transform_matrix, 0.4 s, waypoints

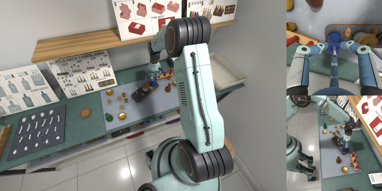R 552 -95 125, -6 -4 -100, 14 99 -5, 31, tips 0 -25 147, 22 12 146, -18 11 146. Base. Head -20 57. Camera 35 186 746, 51 -19 -84, -35 -94 0
matrix: -0.988 0.141 -0.055 0.552 0.143 0.989 -0.044 -0.095 0.048 -0.052 -0.998 0.125; gripper: 0.031; thumb: 0.000 -0.025 0.147; index: 0.022 0.012 0.146; middle: -0.018 0.011 0.146
base: 0.000 0.000 0.000
head: -0.353 0.997

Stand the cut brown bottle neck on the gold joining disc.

matrix: -0.988 0.141 -0.055 0.551 0.143 0.989 -0.044 -0.097 0.048 -0.052 -0.998 0.133; gripper: 0.039; thumb: 0.000 -0.027 0.146; index: 0.024 0.014 0.146; middle: -0.024 0.014 0.146
